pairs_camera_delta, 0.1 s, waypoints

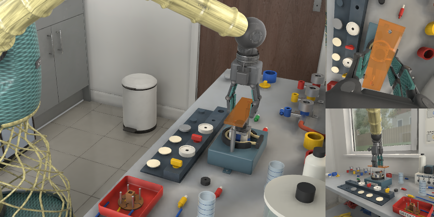R 240 -3 1307, -1 89 45, 90 20 -38, 55. Camera 747, 1 -90 -45

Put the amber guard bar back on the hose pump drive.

position x=+1 y=+1 z=+4 rotation rx=+0.0 ry=-0.2 rz=-0.7 grip=-8
